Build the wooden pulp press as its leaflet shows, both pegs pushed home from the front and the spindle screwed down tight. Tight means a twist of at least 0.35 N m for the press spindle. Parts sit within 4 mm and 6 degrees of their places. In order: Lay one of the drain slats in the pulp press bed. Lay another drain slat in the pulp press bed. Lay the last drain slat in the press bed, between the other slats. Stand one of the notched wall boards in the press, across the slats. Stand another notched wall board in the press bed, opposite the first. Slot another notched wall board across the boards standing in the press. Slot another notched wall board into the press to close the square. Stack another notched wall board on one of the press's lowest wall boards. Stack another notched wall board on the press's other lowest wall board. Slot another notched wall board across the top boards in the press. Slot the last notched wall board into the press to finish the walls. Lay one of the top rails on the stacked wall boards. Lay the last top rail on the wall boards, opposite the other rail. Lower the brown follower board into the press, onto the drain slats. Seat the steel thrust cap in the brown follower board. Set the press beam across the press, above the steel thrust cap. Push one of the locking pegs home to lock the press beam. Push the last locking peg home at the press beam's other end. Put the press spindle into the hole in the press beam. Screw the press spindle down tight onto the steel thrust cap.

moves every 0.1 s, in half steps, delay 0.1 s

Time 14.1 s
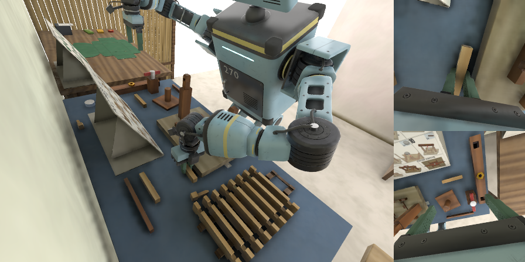C540 R434573477500600500439500579110e459538548 L504644358500600500583500555017e570565324

Le476446505
L499500502e474444508
L499500502e474446511
L500500503e475448514
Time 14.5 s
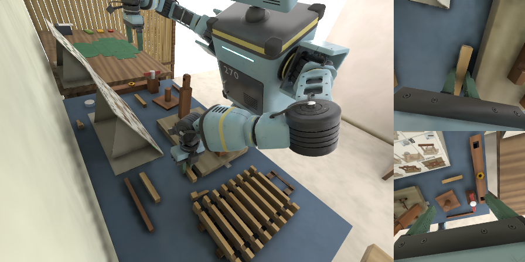C540 R434574477500600500439500579110e459538548 L504644358500600500584500555017e564553326

L500500503e470444520
Le472448521
L499500502e468452526
Le470450527
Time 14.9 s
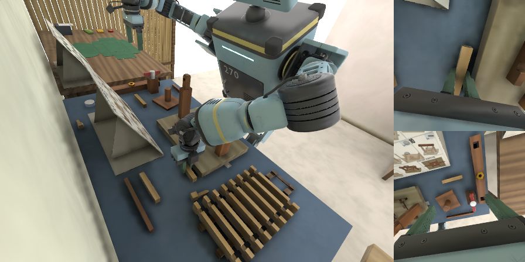C540 R434574477500600500439500579110e459538548 L504644358500600500583500555017e558541330

Le474464525
hold
hold
hold
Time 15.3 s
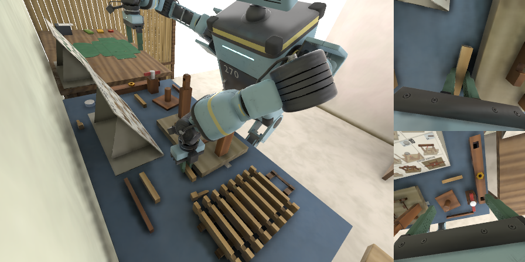C540 R434574477500600500439500579110e459538548 L504644358500600500583500555017e555536333

hold
hold
L500470500e516490492
L502438501e537492478
L502418507e549492472
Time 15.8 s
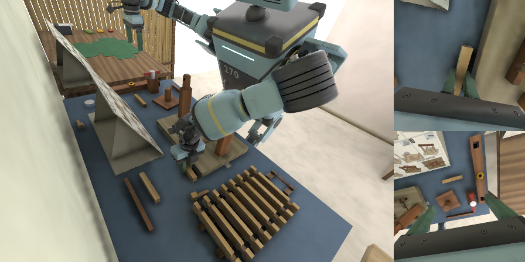C540 R434574477500600500439500579110e459538548 L504639358500600500583500555017e559535331

L502414517500498500500e539484482
L505434546501496498500
L506456575501496498500
L509480592500496500500
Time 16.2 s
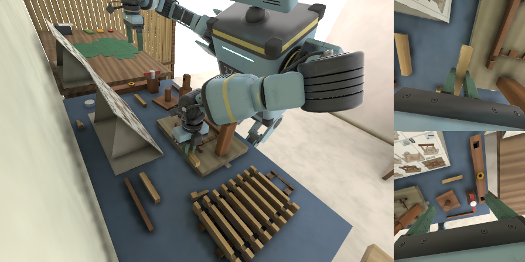C540 R434573477500600500439500579110e459538548 L505623366500600500582500557017e562531331

L511494596
L512500597502498501500e450490540
L511504596502496501500e449492542
L509522584e448502543
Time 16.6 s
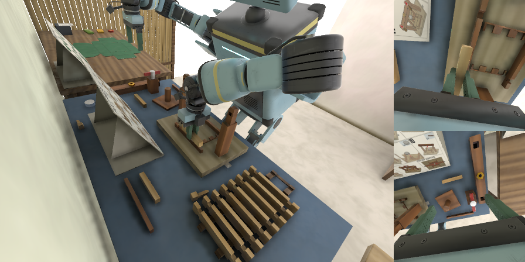C540 R434573477500600500439500579110e459538548 L508622387500600500581500559017e551528339

L510540567
L504542538
L501536516
L502524504
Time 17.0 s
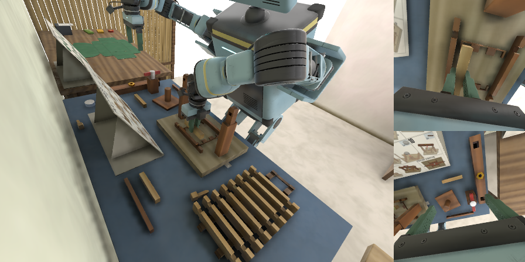C540 R434573478500600500439500579110e459538548 L510630399500600500580500559017e543533345

hold
hold
L498500499500498500500
hold
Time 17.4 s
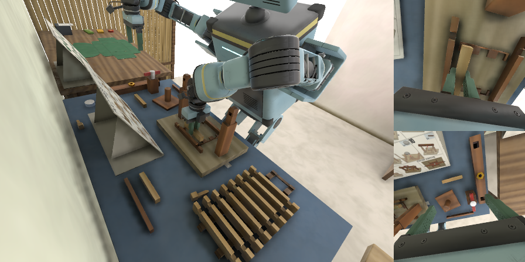C540 R434573477500600500439500579110e459538548 L510632400500600500580500560017e543533345

hold
L502504501
L504508501
L504510501
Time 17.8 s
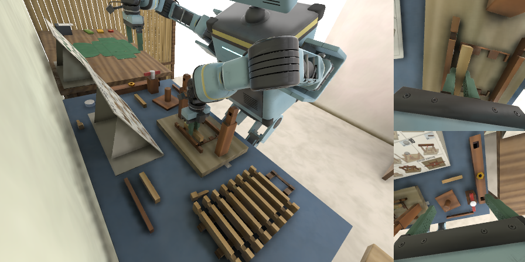C540 R434573477500600500439500579110e459538548 L510633400500600500580500560017e543534345

L502510501498498499500
L500512500
L500512500
L500512500
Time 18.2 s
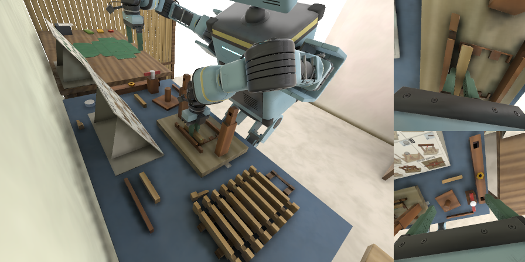C540 R434573477500600500439500579110e459538548 L510635400500600500579500561017e542536345

L500500500
hold
hold
hold
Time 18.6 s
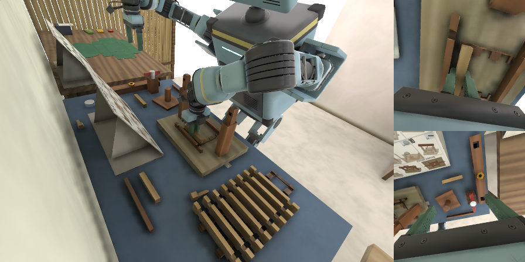C540 R434573477500600500439500579110e459538548 L510635400500600500579500561017e542536345

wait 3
L502500501
L502502501
L502502501500502500500
L503502502
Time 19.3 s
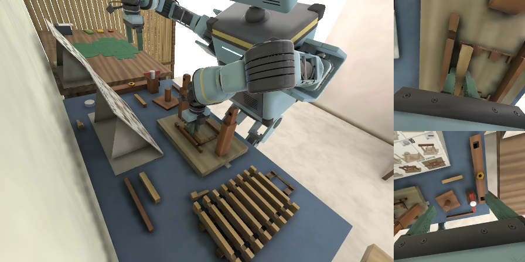C540 R434573477500600500439500579110e459538548 L510635400500600500580500560017e542536345

L503502502500502500500
L502502501
L502502501
hold
L502502501
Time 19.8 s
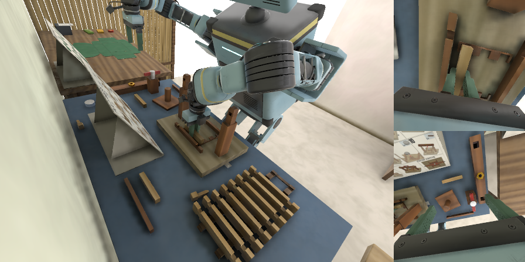C540 R434573477500600500439500579110e459538548 L511636400500600500580500560017e542536345

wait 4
L500502500
hold
hold
L498500499500498500500
L498502499
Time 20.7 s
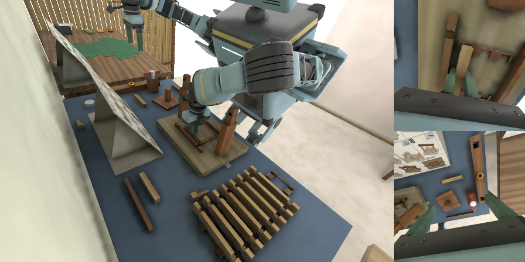C540 R434573477500600500439500579110e459538548 L511636400500600500580500560017e542536345

hold
L500502500
L500504500
hold
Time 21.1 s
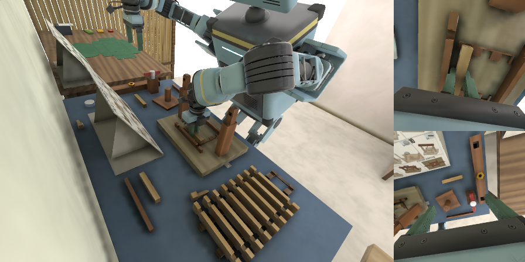C540 R434573477500600500439500579110e459538548 L510637400500600500580500560017e541537345

L500504500
hold
hold
L500500500500500500500
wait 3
L500500500500500500511
hold
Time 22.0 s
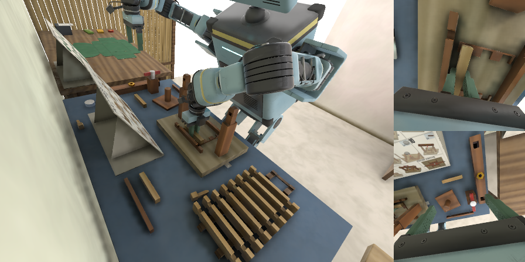C540 R434573477500600500439500579110e459538548 L510637400500600499580500560018e541537345

hold
hold
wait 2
L498466496
L496432489500500503500
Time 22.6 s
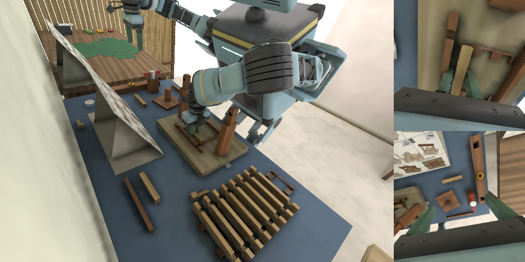C540 R434574477500600500439500579110e459538548 L510634400500600499580500560027e542535345

L491410478497500508500
L488400469493500510500e546428489
L486398459490502510500e550430490
L485400454490500510500e556442485
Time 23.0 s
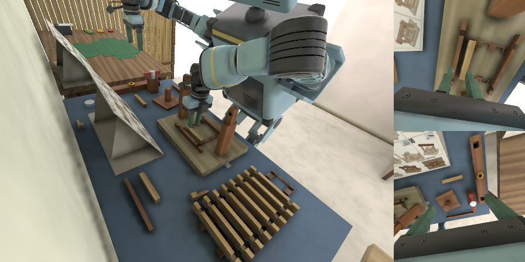C540 R434573477500600500439500579110e459538548 L508613393493600495580508560028e552521342

L483402450492500511500e559450484
L481406446492500511500
L478408439492500511500e556484475
L478416433492500511500e553496472
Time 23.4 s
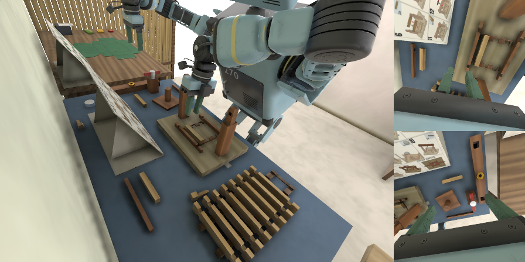C540 R434573477500600500439500579110e459538548 L504591381485598489579519559028e566513337

L473426422492500511500e550496477
L472434414490500510500e542510474
L471448408490500510500e535520474
L471466406493500510500e528518479
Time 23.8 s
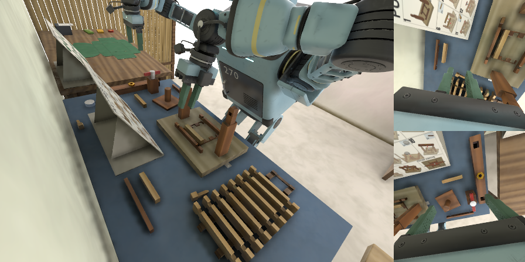C540 R434573477500600500439500579110e459539548 L497576363476596483577529557028e576515331

L474482418495500506500e519514484
L480494440e509510492
L490498467
hold
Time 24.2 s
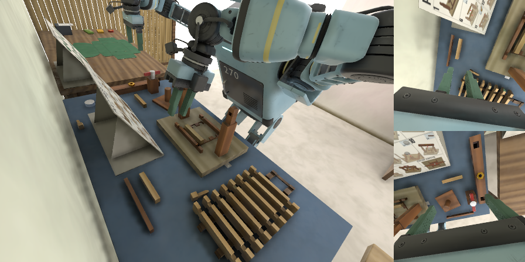C540 R434574477500600500439500579110e459539548 L493574349474595481576532556028e578517329

L500498500
hold
B501500500
B510500500
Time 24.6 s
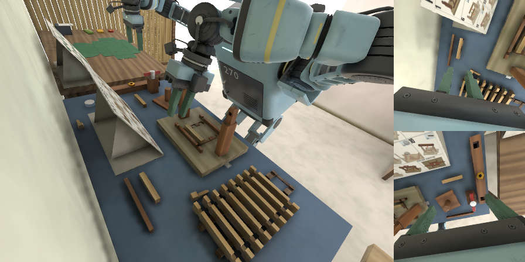C540 R434573477500600500439500579110e459538547 L493573349473594481576533556028e578517329

B525501500
B538501500
B542501500
B536501500
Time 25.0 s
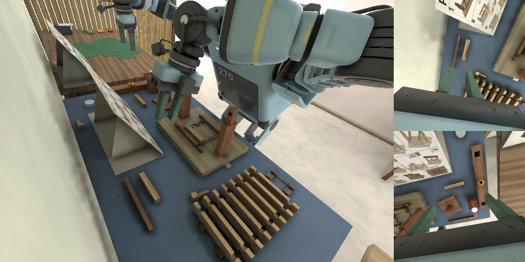C540 R422574468500600500439500579110e448538539 L481574340473594481576533556028e567517320

B521500500
hold
hold
hold
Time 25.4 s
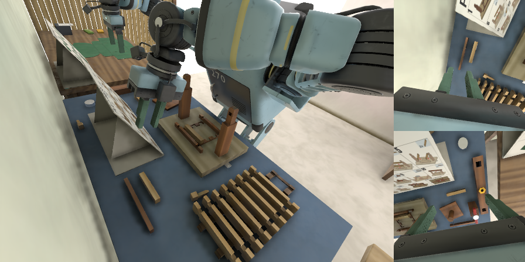C540 R418573465500600500439500579110e444538535 L477573337473594481576533556028e563517317

hold
hold
hold
hold
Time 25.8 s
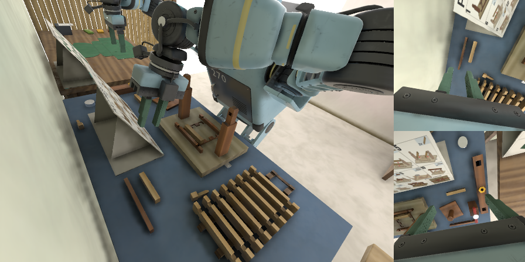C540 R418574465500600500439500579110e444538536 L477574337473594481576533556028e563517317

L474504488500500500506
L445514474
L431532468
L428548469e442526514
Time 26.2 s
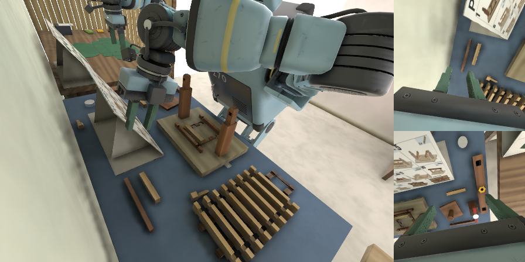C540 R418573465500600500439500579110e444538536 L468577333474595481576533556034e555520318

L434562471
L443574472
L452584477500500500500
L457590480
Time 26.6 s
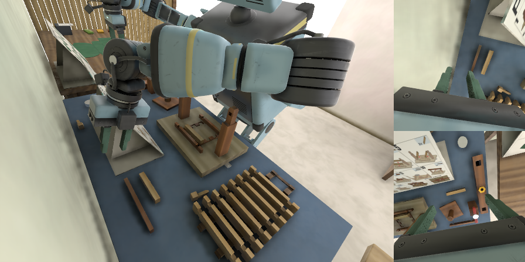C540 R418573465500600500439500579110e444538536 L455593327474595481576532556034e544530320

L462590484e462548511
L466592485e463546512
L471594486
L472594487
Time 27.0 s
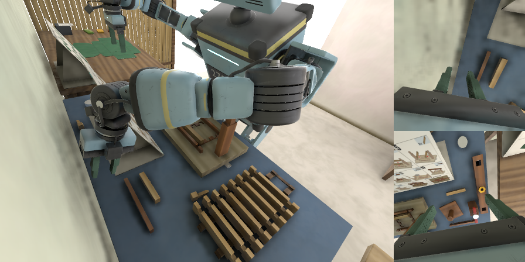C540 R418574465500600500439500579110e444539535 L447613323474595481576532556034e535542323

L476594489
L483590492
L491576496498500499500e478542519
L495554496
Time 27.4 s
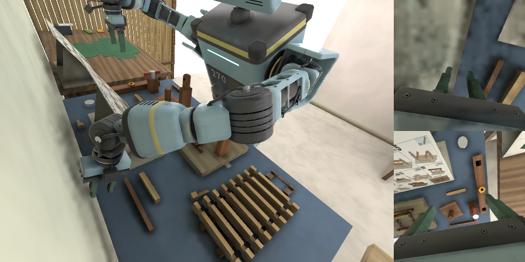C540 R418573465500600500439500579110e444539535 L443632321474595481576532556034e530554327

L498528499
hold
hold
hold
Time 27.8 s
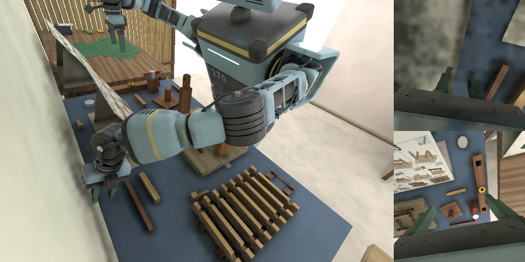C540 R418573465500600500439500579110e444539535 L442635321474595480576532556034e529556328

L518478509499500502504
L542458521
L569464534500498500500
L589486544e556454462
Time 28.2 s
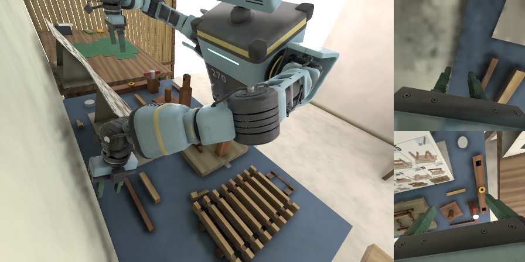C540 R418573465500600500439500579110e444539536 L451629326474594480576533556038e536549322

L596500549500498500500
L591506548
L571520536
L546530522
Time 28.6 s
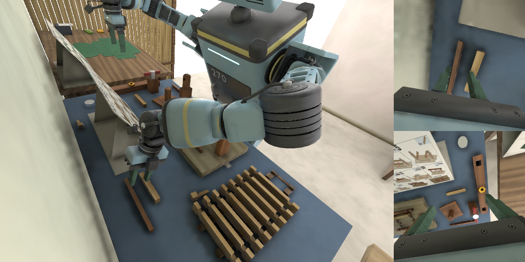C540 R418573465500600500439500579110e444538536 L470631335474594480575533557038e546544316

L523524512
hold
L500502500
hold
hold
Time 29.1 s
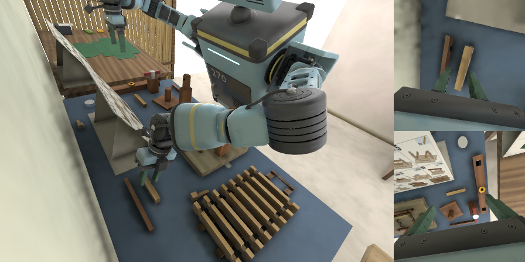C540 R418573465500600500439500579110e444538536 L473634337474594480575533557038e547546315

hold
L503516500500498500500e496502502
L504532501
L504534501
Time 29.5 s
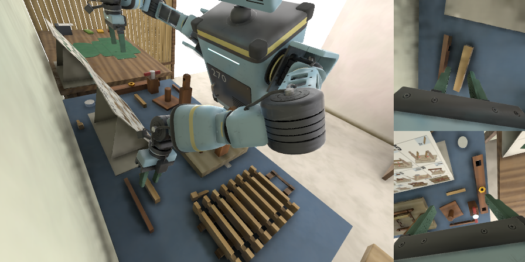C540 R418573465500600500439500579110e444538536 L474638337474594480575533557038e546547315

L503528500
L501516498
L500506500
hold
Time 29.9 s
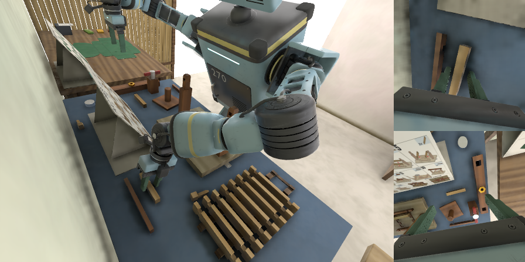C540 R418573465500600500439500579110e444538536 L474642337474595480575533557038e546549315

hold
L500500500500500500462
hold
hold
hold
